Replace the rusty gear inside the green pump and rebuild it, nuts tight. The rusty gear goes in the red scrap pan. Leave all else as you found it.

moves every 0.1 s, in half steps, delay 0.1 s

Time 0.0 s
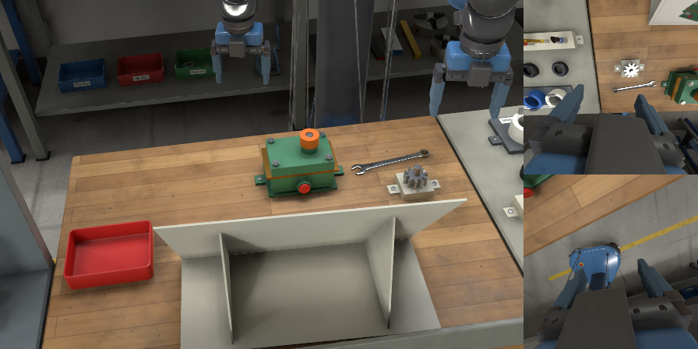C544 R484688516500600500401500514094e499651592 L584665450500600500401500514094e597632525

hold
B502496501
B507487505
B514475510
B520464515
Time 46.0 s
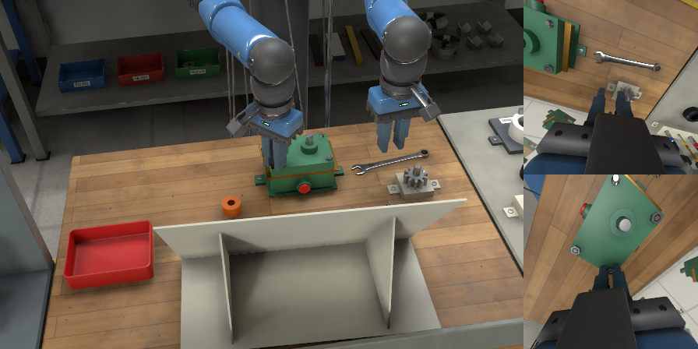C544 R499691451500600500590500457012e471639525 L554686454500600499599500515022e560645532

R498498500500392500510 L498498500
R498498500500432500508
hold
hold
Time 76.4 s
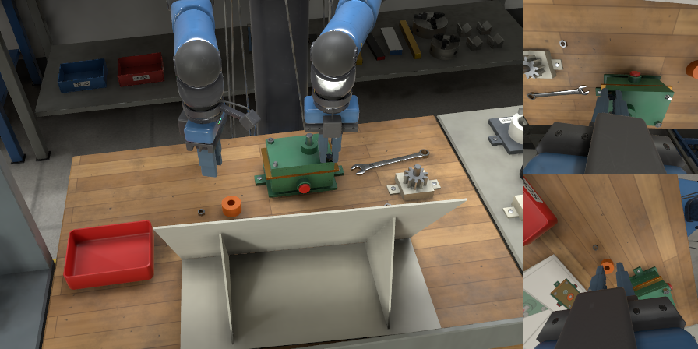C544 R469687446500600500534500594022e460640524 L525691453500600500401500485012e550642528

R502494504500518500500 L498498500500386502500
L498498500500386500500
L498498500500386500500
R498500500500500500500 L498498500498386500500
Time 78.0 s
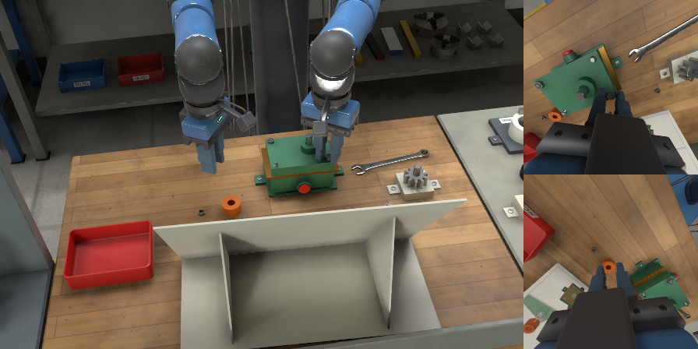C544 R469686446500600500542500591022e460641525 L524691453500600500588500452020e550642528

L502500500500548500500
L502500500500592500500
L500500502500610500500
L500500502500614500500
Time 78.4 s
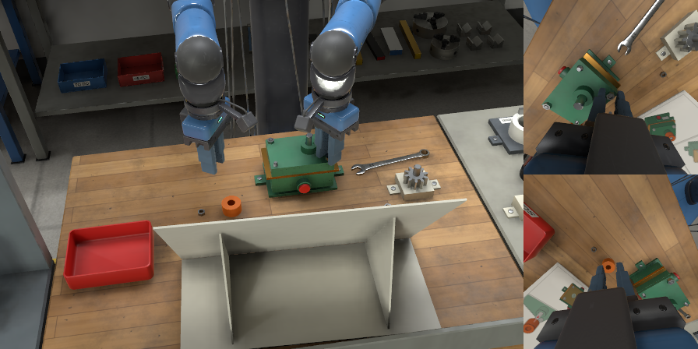C544 R470686446500600500542500591022e460641525 L525691453500600500547500412020e550642528

L500500500500614500500
L500500500500614500500
L500498500500614500500
L500498500500614500500
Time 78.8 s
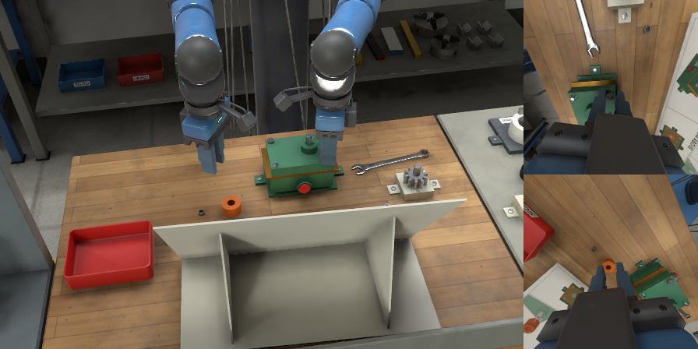C544 R470686446500600500542500591022e460641525 L525691453500600500473500404020e550642528

L500500500500614500500
L500500500500614500500
L500500502502614500500
L500500502500614500500
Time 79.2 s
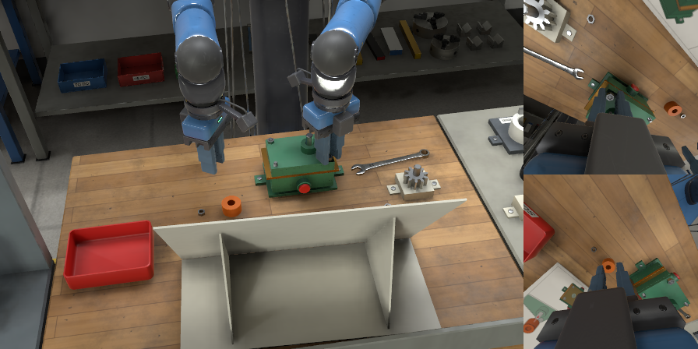C544 R470686446500600500542500591022e460641525 L525691453500600500405500469020e550642528

L500498500500614500500
L500498500500614500500
L498500500500614500500
L500500502500614500500
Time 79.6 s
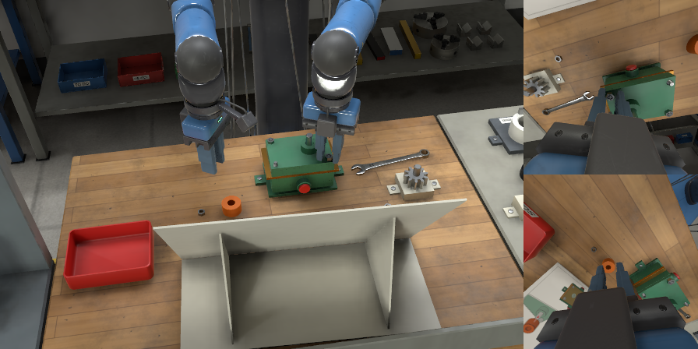C544 R470686446500600500542500591022e460641525 L525691453499600500415500553020e550642528

L500498500500614500500
L500500500500614500500
L500500500500614500500
L500500500500614500500
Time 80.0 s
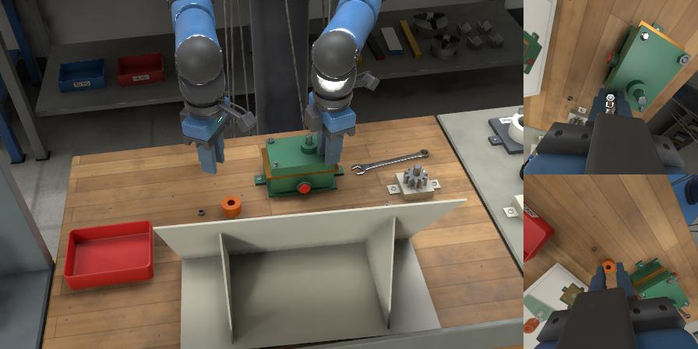C544 R470686446500600500542500591022e460641525 L525691453500600501486499599020e550642528

L500498500500614500500
L500498502498614500500
L500498502498614500500
L500500500500608500480
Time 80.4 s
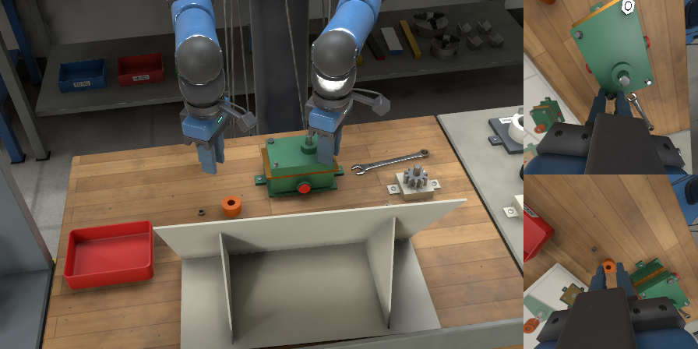C544 R470686446500600500542500591022e460641525 L525691453500600500567500574020e550642528

L500500500500566500500
L500500500500522500500
hold
hold
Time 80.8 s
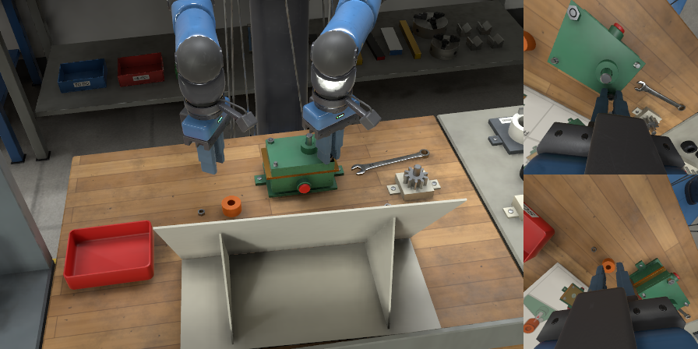C544 R470686446500600500542500591022e460641525 L525691453500600501586500552012e550642528

hold
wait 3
L498500500500452500500
L498500500500404500500
L498500500500388500500
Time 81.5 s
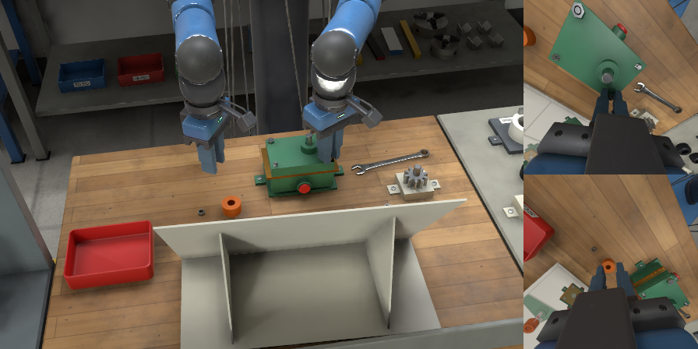C544 R470686446500600500542500591022e460641525 L525691453500600500570500571012e550642528

L498500500500386500500
L498500500500386500500
L498500500500386500500
L498500500500386500500
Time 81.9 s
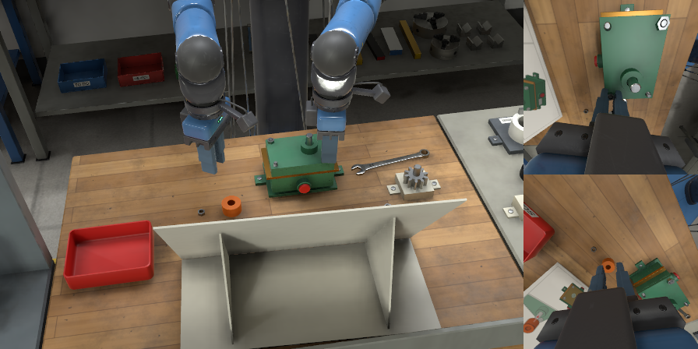C544 R470686446500600500542500591022e460641525 L525691453500600500491500600012e550642528

L498498500500386500500
L498498500500386500500
L498498500500386500500
L498498500500386500500
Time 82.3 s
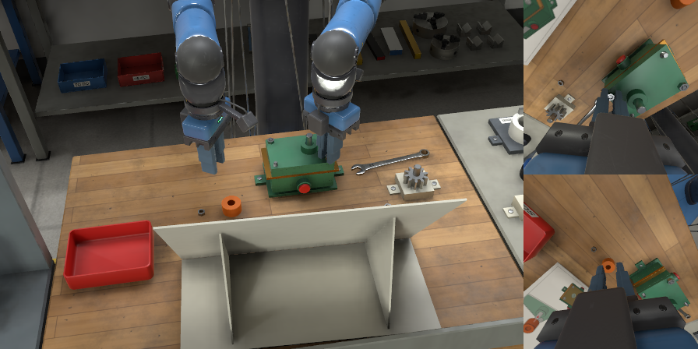C544 R470686446500600500542500591022e460641525 L525691453500600500418500557012e550642528

L498498500500386500500
L498498500500386500500
L498498500500386500500
L498498500498386500500
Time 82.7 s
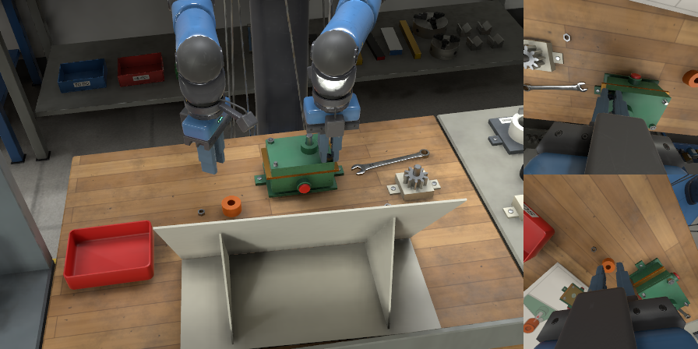C544 R470686446500600500542500591022e460641525 L525691453500600500401500484012e550642528

L498498500498384500500
L498498500500386500500
L498498500500386502500
L498498500500386500500
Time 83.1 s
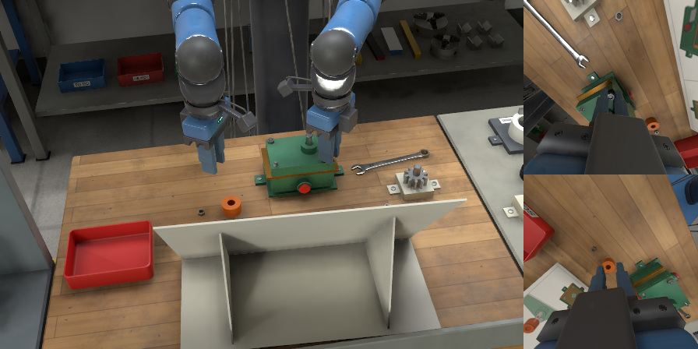C544 R470686446500600500542500591022e460641525 L525691453500600500458500409012e550642528

L498498500500386500500
L498498500498386500500
L498498500498386500500
L498498500500386500500
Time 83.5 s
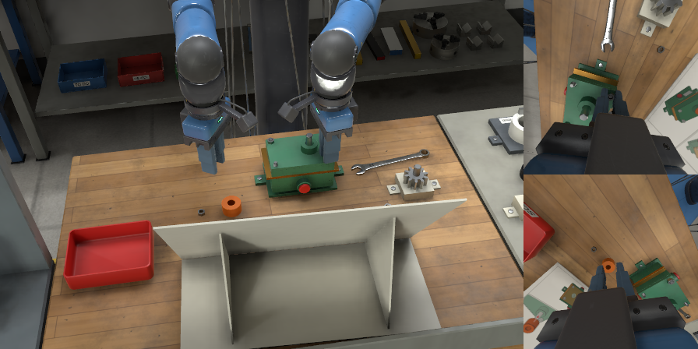C544 R470686446500600500542500591022e460641525 L525691453500600500543500410012e550642528

L498498500500394500510
L498498500500434500508
hold
hold
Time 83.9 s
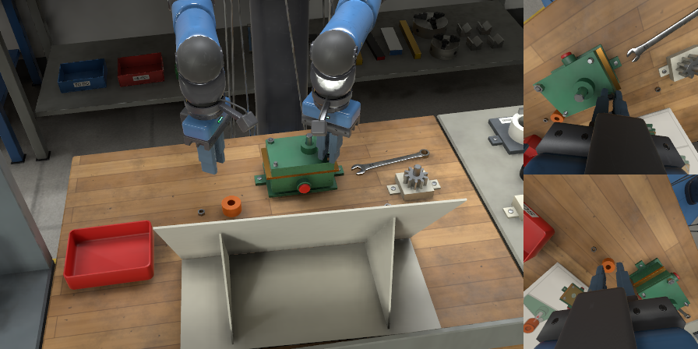C544 R470686446500600500542500591022e460641525 L525691453501600500588500452012e550642528

hold
L500500500
L502500500500508500500
L502500500500548500500
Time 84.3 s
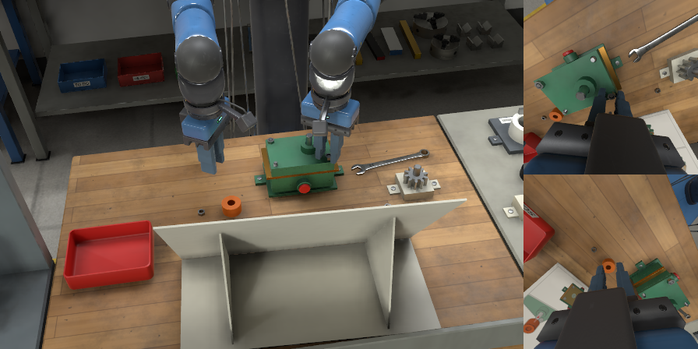C544 R469686446500600500542500591022e460641525 L524691453501600500587500451020e550642528

L502500502500590500500
L500500502500610500500
L500500500500614500500
L500500500500614500500
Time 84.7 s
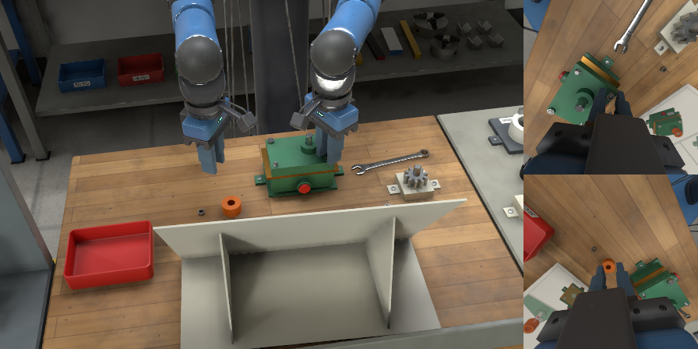C544 R470686446500600500542500591022e460641525 L525691453501600500537500407020e550642528

L500500500500614500500
L500498500500614502500
L500498502500614500500
L500500502500614500500
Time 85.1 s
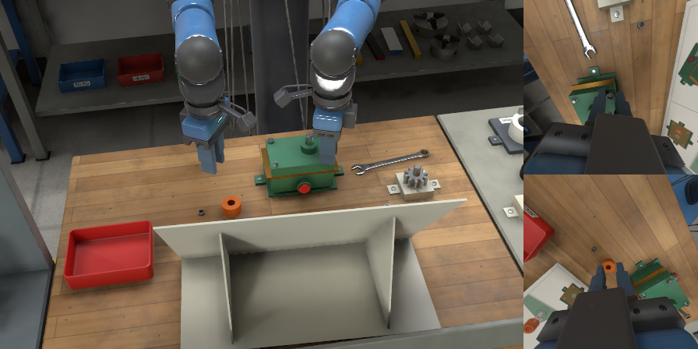C544 R470686446500600500542500591022e460641525 L525690453500600500453500412020e550642528

L500500500500614500500
L500498500500614500500
L498500500500614500500
L500500500500614500500
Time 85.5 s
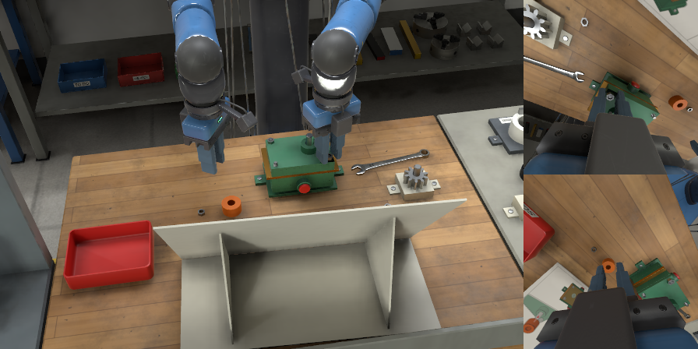C544 R470686446500600500542500591022e460641525 L525691453500600500405500469020e550642528

L500500500500614500500
L500498502500614500500
L500498502500614500500
L500500500500614500500
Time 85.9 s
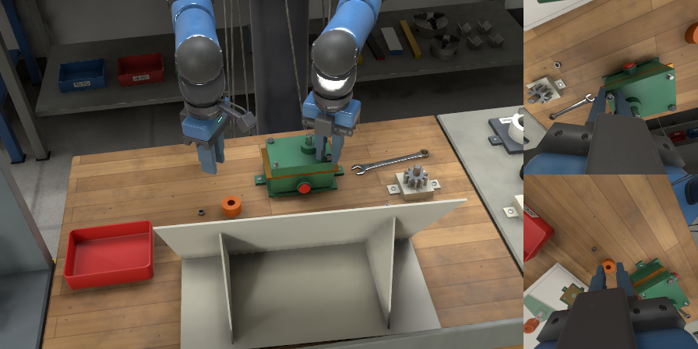C544 R470686446500600500542500591022e460641525 L525691453499600500415499553020e550642528

L500500500500614498500
L500500500500614498500
L500500500500614500500
L500498500500614500500
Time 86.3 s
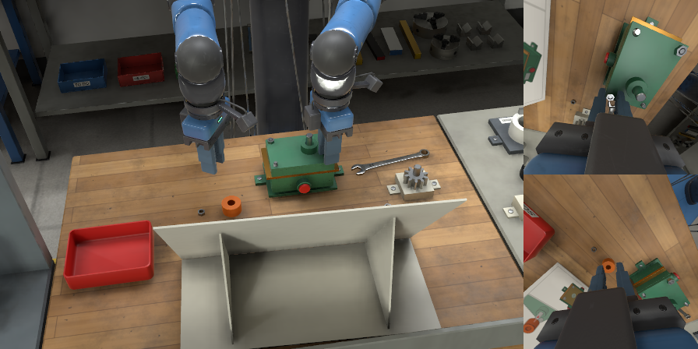C544 R470686446500600500542500591022e460641525 L525691453500600501497500600020e550642528

L500498500500614500500
L500500500500614500500
L500500502500606500480
L500500502500566500500
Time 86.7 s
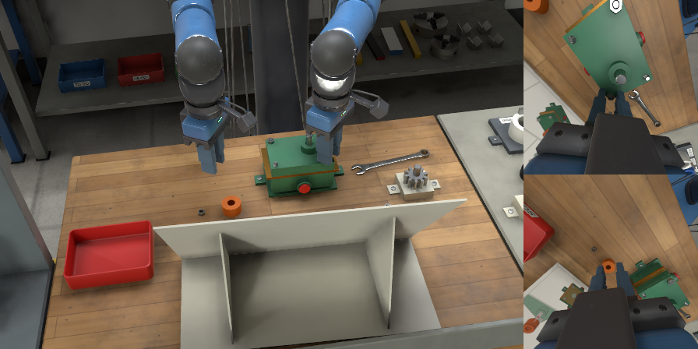C544 R470686446500600500542500591022e460641525 L525691453500600500574499567020e550642528

hold
hold
hold
hold
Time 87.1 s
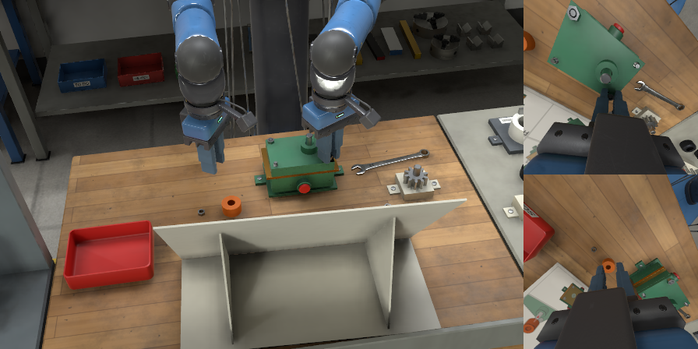C544 R470686446500600500542500591022e460641525 L525691453501600500585499552012e550642528

hold
hold
L500498500500452502500
L500498500500404500500
L500498500500388500500
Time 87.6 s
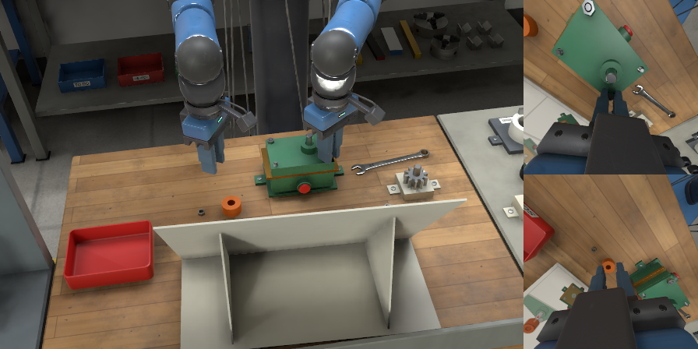C544 R470686446500600500542500591022e460641525 L525691453500600501562499579012e550642528

L500498500500386500500
L500498500500386500500
L500498500500386500500
L500498500500386500500
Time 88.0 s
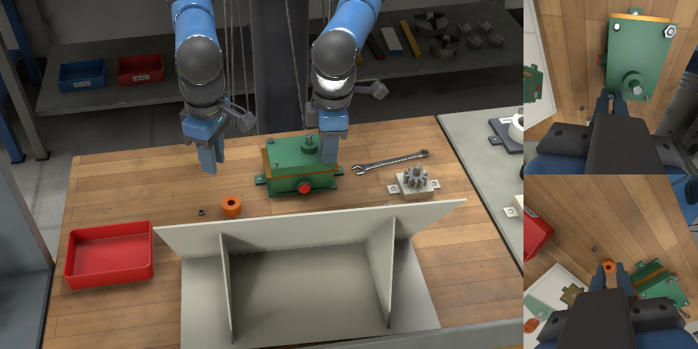C544 R470686446500600500542500591022e460641525 L525691453500600500480499598012e550642528

L500498500500386500500
L500498500500386500500
L500498500500386500500
L498498500500386500500
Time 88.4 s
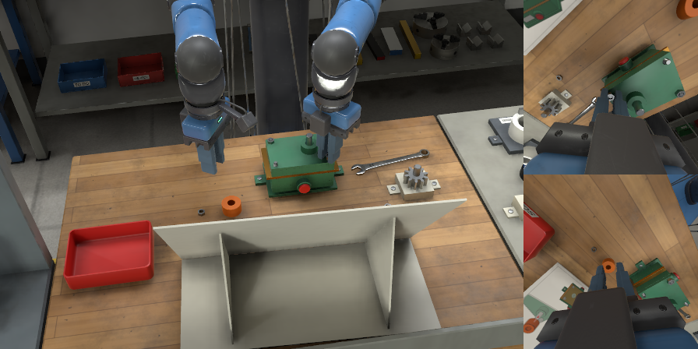C544 R470686446500600500542500591022e460641525 L525691453500600500418499557012e550642528

L498498500500386500500
L498498500500386500500
L498498500500386500500
L498498500500386500500
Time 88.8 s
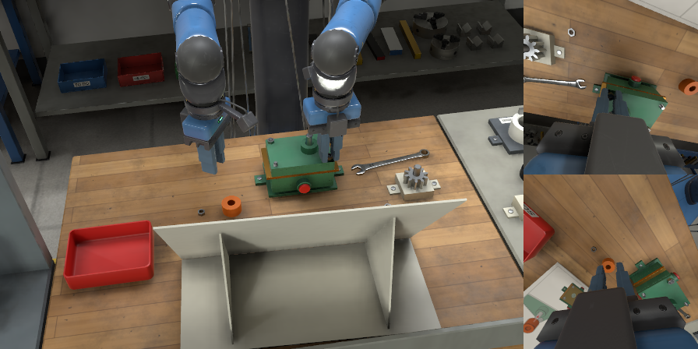C544 R470686446500600500542500591022e460641525 L525691453500600500407500463012e550642528

L498498500500386500500
L498498500500386500500
L498498500500386500500
L498498500500386500500
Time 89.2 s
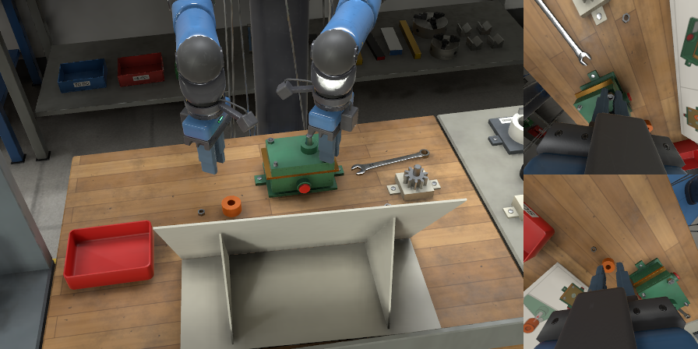C544 R470686446500600500542500591022e460641525 L525691453500600500469500405012e550642528

L498498500500386500500
L498498500498386500500
L498498500498386500500
L498498500500386500500
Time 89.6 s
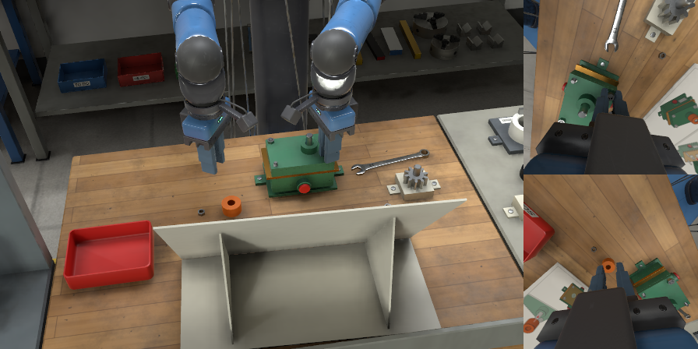C544 R470686446500600500542500591022e460641525 L525690453500600500543500410012e550642528

L498498500500394500510
L498498500498434500508
hold
L500498500500498500500
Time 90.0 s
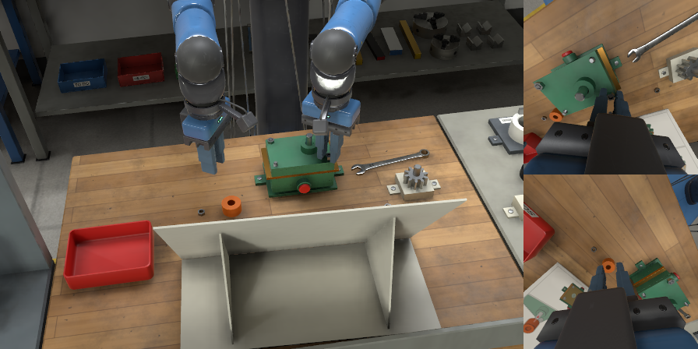C544 R470686446500600500542500591022e460641525 L525690453500600500588499452022e550642528

L500500500500508500500
L500500500500548500500
L502500500500592500500
L502500500500610500500
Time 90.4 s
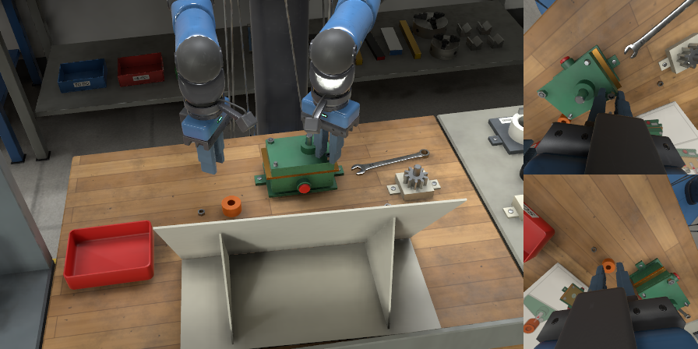C544 R470686446500600500542500591022e460641525 L525690453500600500565499424020e550642528

L500500502500614500500
L498500502500614500500
L500500500500614500500
L500498500500614500500
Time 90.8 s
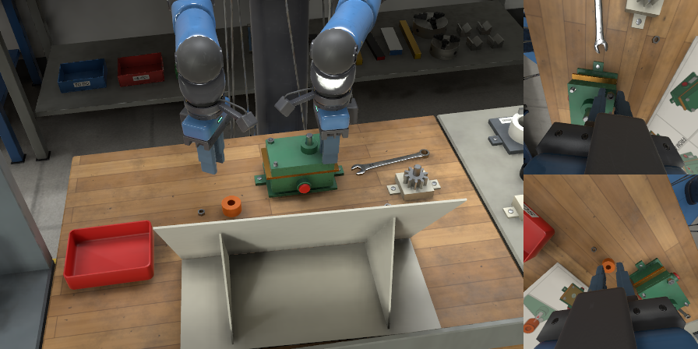C544 R470686446500600500542500591022e460641525 L525690453500600499494499400020e550642528

L500498500500614500500
L500500500500614500500
L500500500500614500500
L500498500500614500500
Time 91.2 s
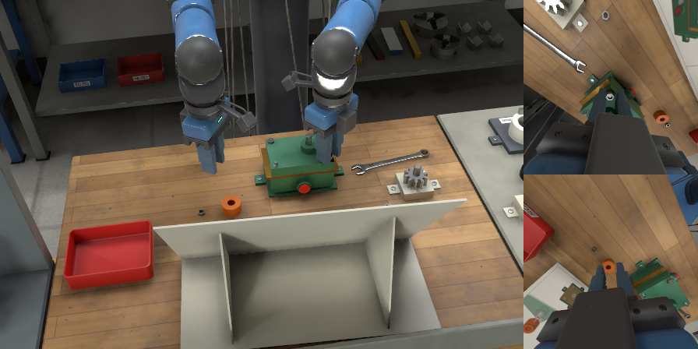C544 R470686446500600500542500591022e460641525 L525690453499600499420499440020e550642528

L500500502500614498500
L500500502500614498500
L500500500500614500500
L500498500500614500500
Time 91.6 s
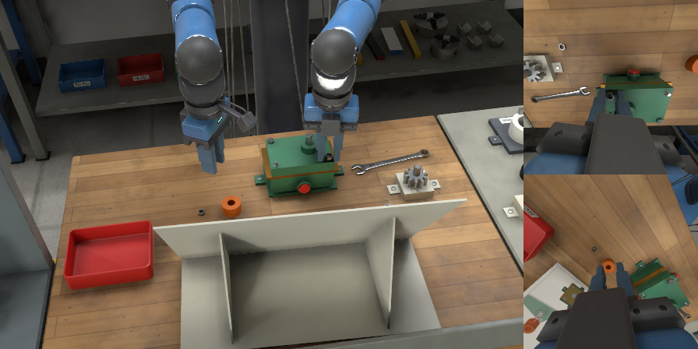C544 R470686446500600500542500591022e460641525 L525690453500600500406500533020e550642528

L500500500500614500500
L500500502500614500500
L500498500500614500500
L500500500500614500500
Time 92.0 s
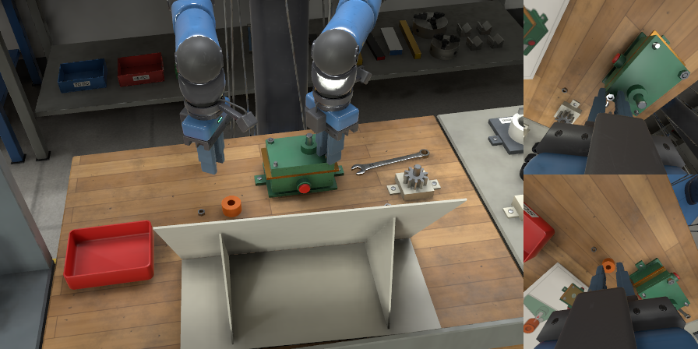C544 R470686446500600500542500591022e460641525 L525690453499600500465500594020e550642528

L500500500500614500500
L500500502500614500500
L500498500500614500500
L500498500498614500500
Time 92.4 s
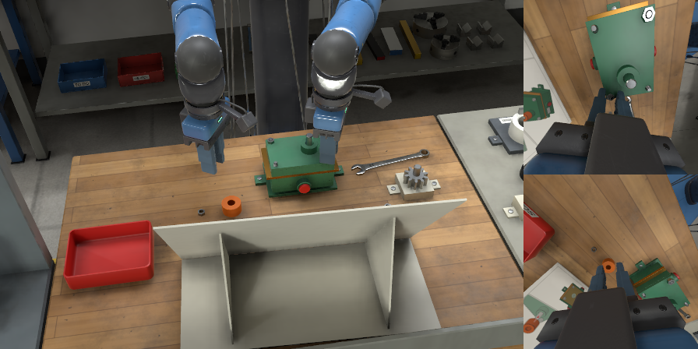C544 R470686446500600500542500591022e460641525 L525690453500600501540499592020e550642528

L500500500498606500480
L500500502500566500500
L500500502500522500500
hold
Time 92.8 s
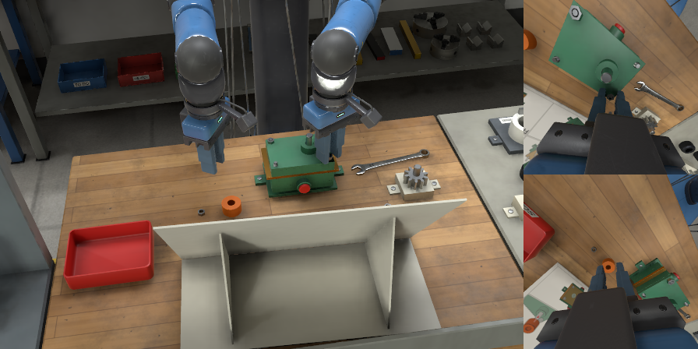C544 R470686446500600500542500591022e460641525 L525690453500600500586500552013e550642528

L498500500500500500500
hold
hold
hold
L500500500500452500500
